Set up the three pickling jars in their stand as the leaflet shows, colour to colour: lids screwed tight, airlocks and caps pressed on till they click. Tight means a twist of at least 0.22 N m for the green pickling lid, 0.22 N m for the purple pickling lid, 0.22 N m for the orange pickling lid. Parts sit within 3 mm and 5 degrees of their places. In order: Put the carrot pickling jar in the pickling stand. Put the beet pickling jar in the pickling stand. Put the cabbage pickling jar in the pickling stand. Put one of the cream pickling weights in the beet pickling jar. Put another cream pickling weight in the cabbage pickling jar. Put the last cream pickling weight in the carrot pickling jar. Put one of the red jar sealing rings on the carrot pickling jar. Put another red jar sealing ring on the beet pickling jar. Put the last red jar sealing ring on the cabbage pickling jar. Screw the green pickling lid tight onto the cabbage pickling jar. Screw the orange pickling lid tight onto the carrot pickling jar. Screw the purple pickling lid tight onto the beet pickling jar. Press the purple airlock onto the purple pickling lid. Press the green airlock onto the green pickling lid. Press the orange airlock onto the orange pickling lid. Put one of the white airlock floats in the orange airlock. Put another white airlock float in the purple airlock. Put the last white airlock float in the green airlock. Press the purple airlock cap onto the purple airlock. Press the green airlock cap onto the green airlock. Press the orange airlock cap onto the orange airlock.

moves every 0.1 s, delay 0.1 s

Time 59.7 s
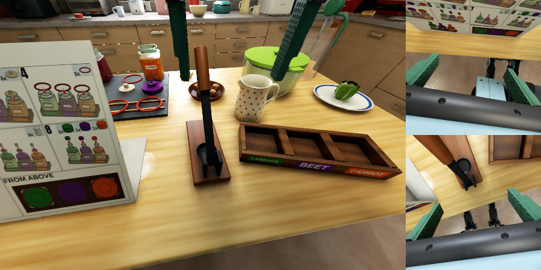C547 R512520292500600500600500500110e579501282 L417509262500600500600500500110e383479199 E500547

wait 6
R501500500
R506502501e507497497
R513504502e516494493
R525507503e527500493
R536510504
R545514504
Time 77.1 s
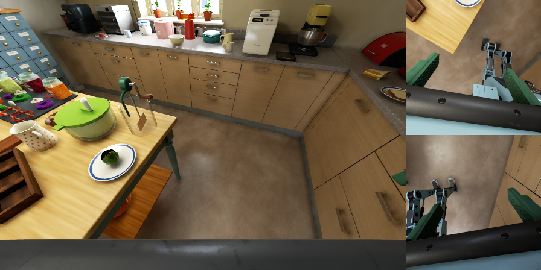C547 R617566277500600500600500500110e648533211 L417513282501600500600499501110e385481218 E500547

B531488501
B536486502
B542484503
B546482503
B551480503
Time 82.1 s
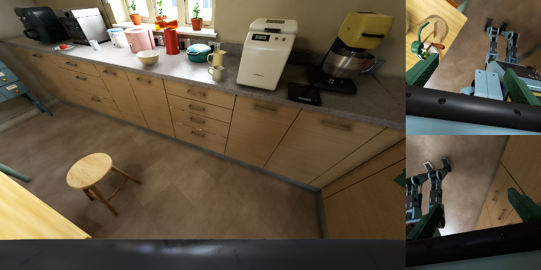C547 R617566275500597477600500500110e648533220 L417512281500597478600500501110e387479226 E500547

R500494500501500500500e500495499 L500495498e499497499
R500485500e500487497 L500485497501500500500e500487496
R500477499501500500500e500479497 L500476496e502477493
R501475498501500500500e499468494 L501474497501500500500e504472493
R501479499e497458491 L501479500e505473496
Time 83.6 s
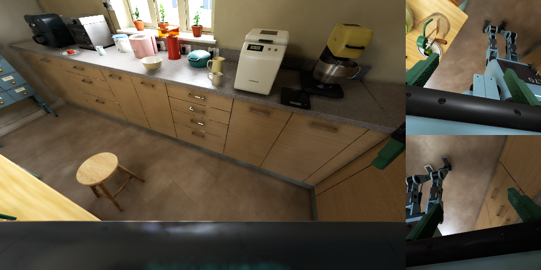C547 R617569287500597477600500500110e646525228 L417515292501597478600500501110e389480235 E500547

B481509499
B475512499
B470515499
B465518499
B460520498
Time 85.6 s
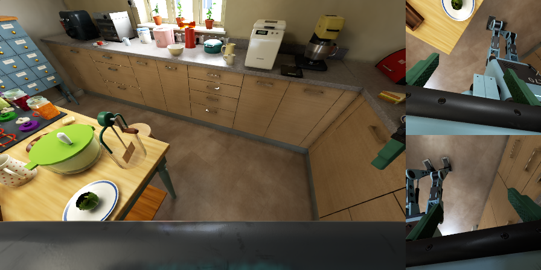C547 R617568287500597478600500500110e646525229 L417515292501597478600500501110e389480236 E500547

B446527497
B450525497
B453523498
B457521499
B462519499
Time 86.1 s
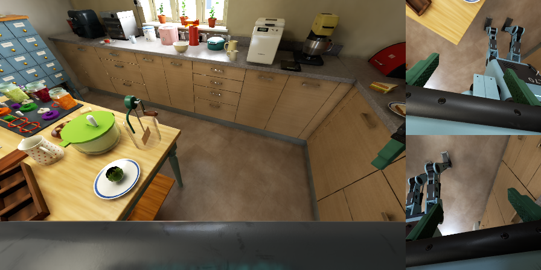C547 R617569287500597478600500500110e646525229 L417515292501597478600500501110e389480236 E500547

B467517498
B472514498
B478511499
B484508500
B490505500
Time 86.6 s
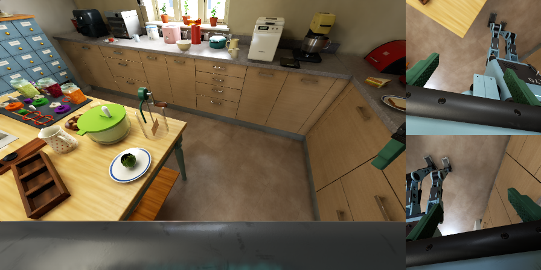C547 R617568287500597478600500500110e646525229 L417515292501598478600500501110e389480236 E500547

hold
B497501497
B494502491
B488505484
B482507478
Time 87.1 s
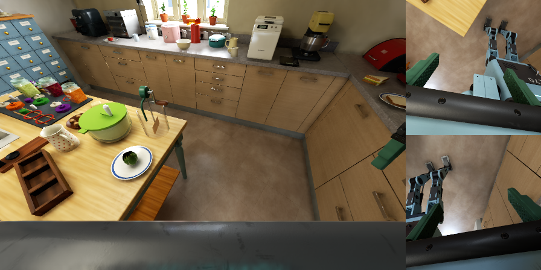C548 R617569287500597477600500500110e646525228 L417515292501597477600500501110e389480235 E500547

B477510472
B472512465
B468514459
B464515453
B459517447
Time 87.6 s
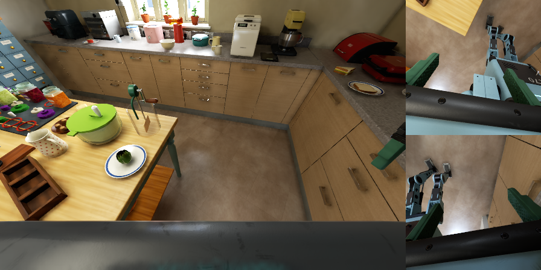C548 R617569287500597477600500500110e646525228 L417515292501597477600500501110e389480235 E500547

B456519443
B452522438
B449523433
B446525429
B444526426
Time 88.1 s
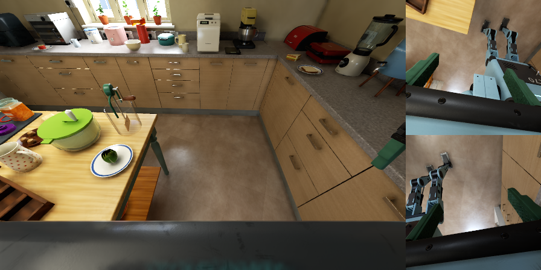C547 R617569287500597478600500500110e646525228 L417515292500597477600500501110e389480235 E500547

B441527423
B439528420
B438530418
B437531416
B436530416
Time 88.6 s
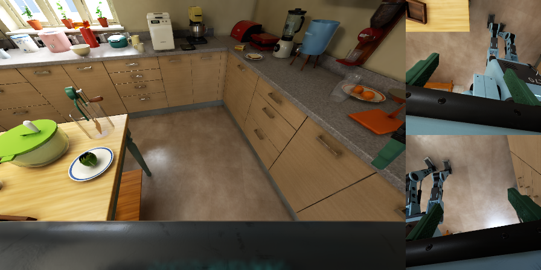C547 R617569287500597478600500500110e646525228 L417515292500597478600500501110e389480235 E500547

B436530415
B436530415
B437530417
B437529418
B439529420
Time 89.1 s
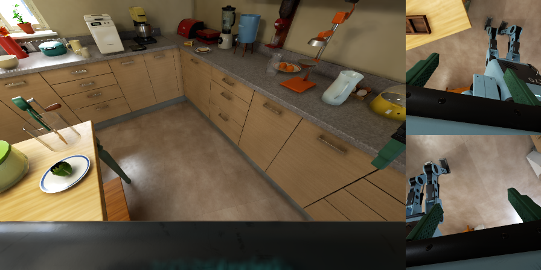C547 R617569287500598478600500500110e646525229 L417515292500597478600500501110e389480236 E500547

B440528421
B443527424
B445525427
B447524431
B451522436
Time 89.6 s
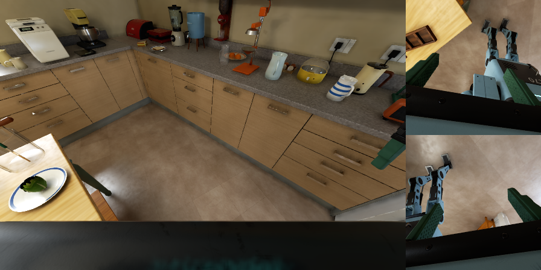C547 R617569287500598478600500500110e646525229 L417515292500597478600500501110e389480236 E500547

B454521439
B458519444
B462516450
B466514456
B470512462
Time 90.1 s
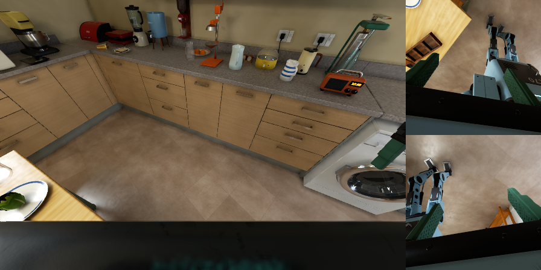C547 R617568287500598478600500500110e646525229 L417515292501597478600500501110e389480236 E500547

B475510469
B480508475
B486506481
B491504487
hold
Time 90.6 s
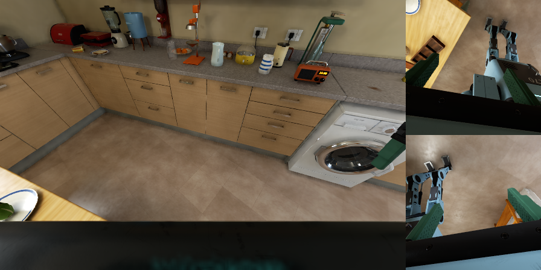C547 R617568287500598478600500500110e646525229 L417515292501598478600500501110e389480236 E500547

hold
hold
hold
hold
hold
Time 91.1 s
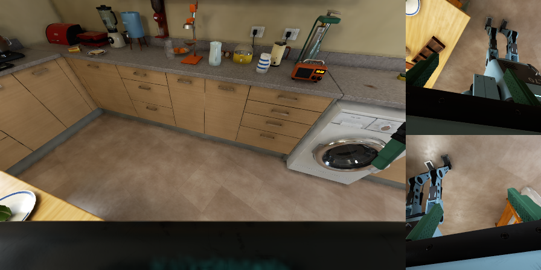C547 R617569287500597478600500500110e646525228 L417515292501597478600500501110e389480235 E500547

hold
hold
hold
hold
L498501501501500500500
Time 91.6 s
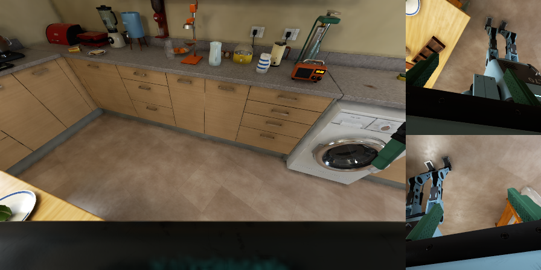C547 R617569287500597478600500500110e646525228 L417515292501597478600500501110e389480235 E500547

L496502504503500501500
L494504507504500501500
L492505509506501502500e499500496
L490506511507501502500e499500494
L487505513509502503500e498501494
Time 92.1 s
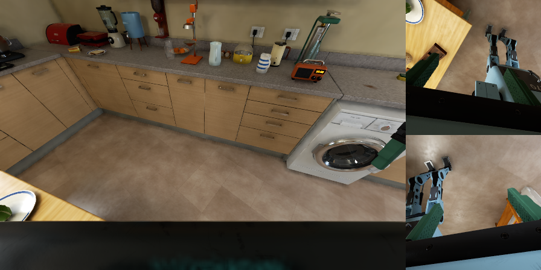C547 R617569287500597478600500500110e646525228 L414517295498599485600502500110e388480234 E500547

L484506515510502504500e496502493
L482506517512503504500e495502492
L479506519513504505500e495502491
L476506521514505507500e495503491
L473505523515506508500e494504491
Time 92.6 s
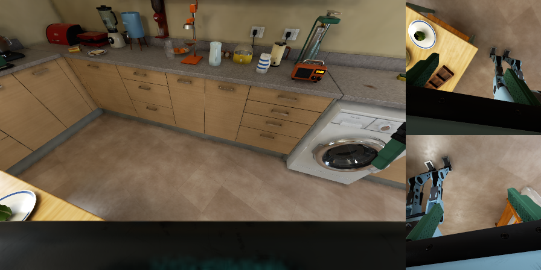C547 R617569287500597478600500500110e646525228 L404520305490599506599510496110e386481231 E500547

L472502524515507509500e493505490
L470500525516508511500e493505489
L469498525517510513500e493506488
L468495525517512514500e492506487
L469493525516513516500e492507487
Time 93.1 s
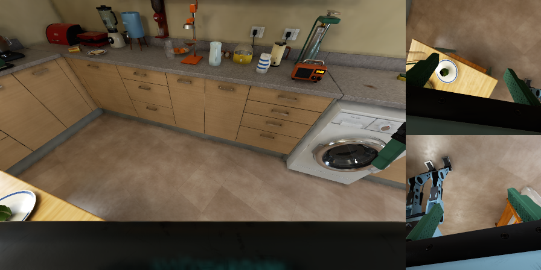C547 R617569287500597478600500500110e646525228 L388521318475589537594532486110e383484225 E500547

L470490525517515518500e492508486
L473490524516517519500e491509486
L477486522516519521500e491510485
L482485520515520524500e491511486
L489485518514521525500e491512487
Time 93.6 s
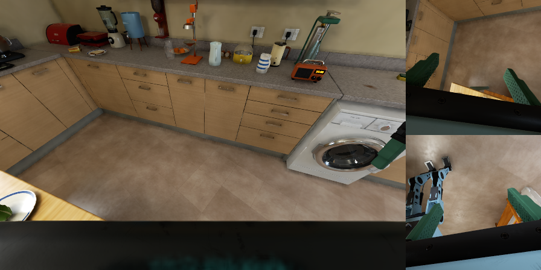C547 R617569287500597478600500500110e646525228 L374515331465562570569567475110e378488218 E500547

L495483516514522526500e491512487
L501484514513523527500e490513488
L506484512513524528500e489515489
L510481509514523529500e489517490
L513480505514522529500e489519491
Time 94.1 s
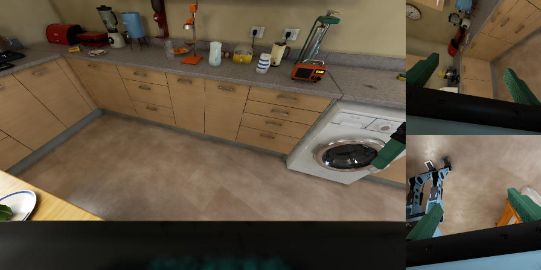C547 R617569287500597478600500500110e646525229 L375507339479525595515596477110e373495212 E500547

L515480502515522529500e488520493
L516480499515521529500
L517484496515520530500
L519491494514519531500
L521497491514519532500
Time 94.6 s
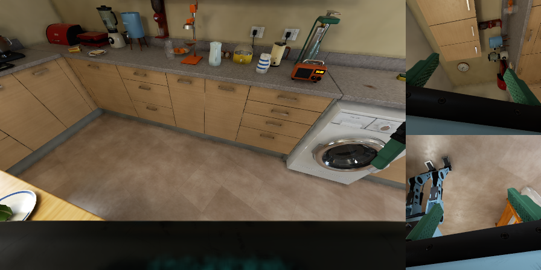C547 R617569287500597478600500500110e646525229 L384497339513495599457590510110e367506208 E500547

L523505489512519532500e490522501
L523514488511519532500
L522522487510519533500
L521529486509518533500e492520504
L519535486507518532500e492522506
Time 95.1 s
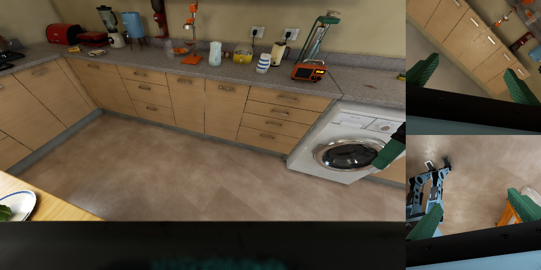C547 R617569287500597478600500500110e646525228 L396503332551495586425545548110e362517209 E500547

L517541486506518533500e493520508
L512546486505518532500e494519508
L508548486504518532500e495517509
L504551487502518531500e496515510
L500551487501517530500e496516511
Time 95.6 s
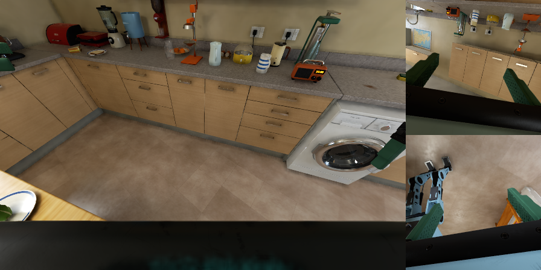C547 R617569287500597478600500500110e646525228 L403527325572525565435493575110e358528212 E500547

L495550487500516529500e497514511
L491549487498516528500e497514512
L487548488497516527500e497515513
L484542489497515526500e498512512
L481541490495514525500e499510514
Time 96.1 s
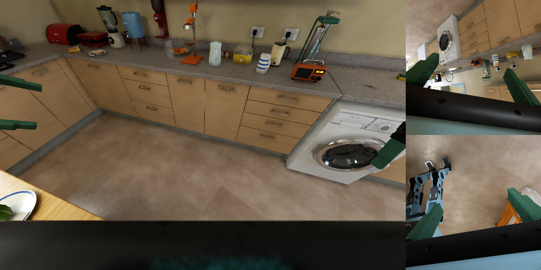C547 R617569287500598478600500500110e646525229 L399554318565562543472467590110e356536218 E500547

L480537490495513523500e499510513
L478530490495512522500e499510511
L477526491494511521500
L477524492493510519500
L478520493494508517500
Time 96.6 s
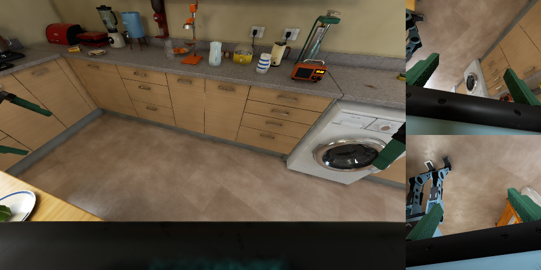C547 R617568287500597478600500500110e646525228 L387571313541588523507472596110e356541224 E500547

L479516493494507516500
L480512493494507515500
L481510494494506514500
L483508495494505512500
L486506496495504510500
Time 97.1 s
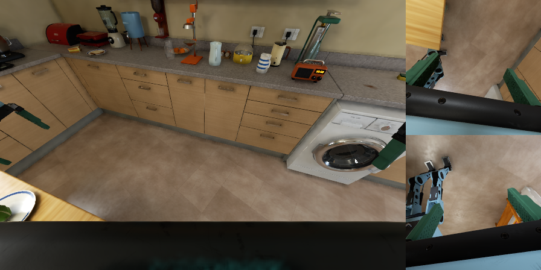C547 R617568287500597478600500500110e646525228 L376578309517598509526487596110e356543229 E500547

L487503496495504509500
L489502496496503508500
L491502497497502506500e499498503
L494501498498502505500
L496500499498501503500
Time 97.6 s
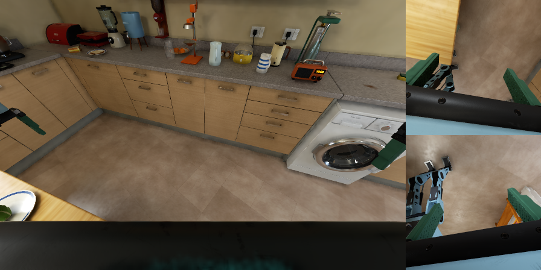C547 R617568287500597478600500500110e646525228 L370580308502600501532498595110e356545232 E500547

L498502499
L499500500500500501500
hold
hold
hold
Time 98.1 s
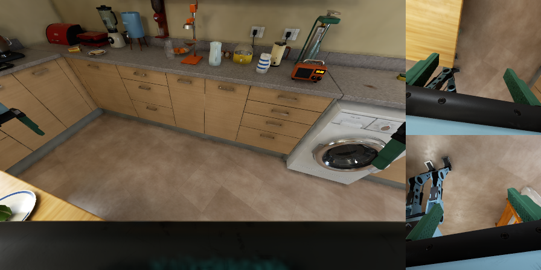C547 R617569287500597478600500500110e646525228 L369580308500600500533500594110e356545233 E500547

E510500
E535499
E568498
E599497
E617497
E618497
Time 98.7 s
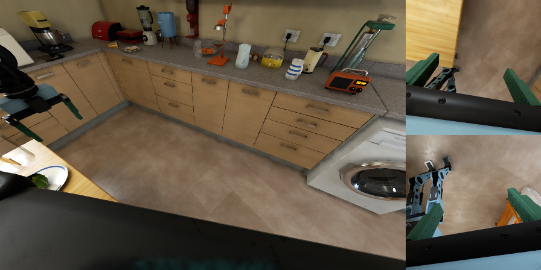C547 R628569259495597478597500477110e642525195 L391580336500600500554500584110e362545266 E513547

E600497
E567498
hold
hold
hold
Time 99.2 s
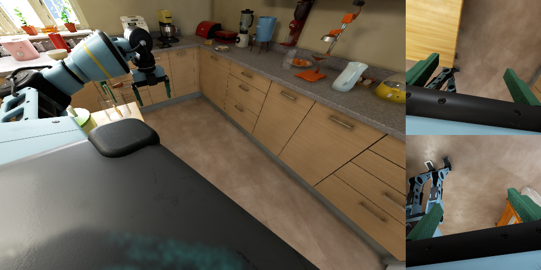C546 R628569196485597483576500435110e612525133 L455580375500600500587500549110e396545327 E541546

hold
hold
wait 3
B498503501
B496506502
B494508503
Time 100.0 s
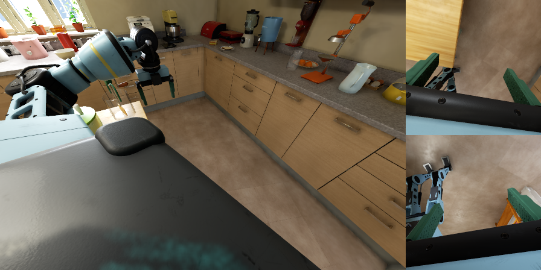C546 R627569195485597483575500433110e610525132 L457580376500600500588500548110e398545329 E542546

B492510504
B490513504
L500500500 B488515505
B487517506
B485520507
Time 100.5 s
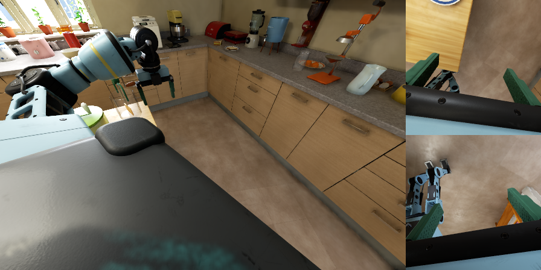C546 R628569195485597483575500433110e611525131 L457580376500600500588500548110e399545329 E542546

B484522507
B482524508
B480526509
B479528510
B478529510
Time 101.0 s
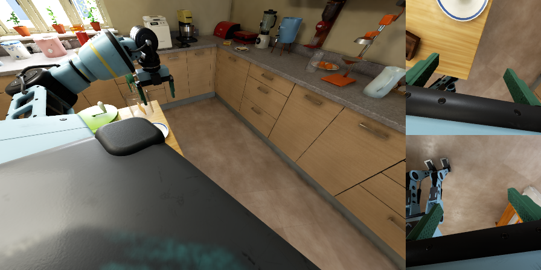C546 R628569195485597483575500433110e612525131 L457580376500600500588500548110e400545329 E542546

B476531511
B475532511
B474534512
B473535512
B472536512
